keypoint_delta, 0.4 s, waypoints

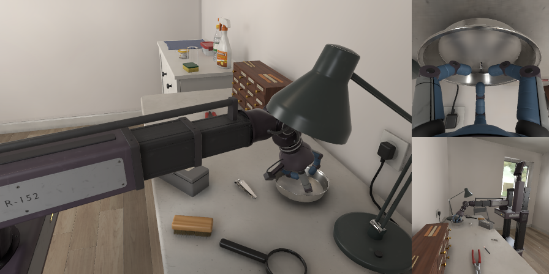R 279 509 687, 44 87 23, -1 -25 97, 34, tips 0 -26 133, 21 12 133, -21 12 132. Camera 541, 0 48 88, 100 1 0

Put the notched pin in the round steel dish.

R466477482558474499543437555t500486510i515509511m485509511
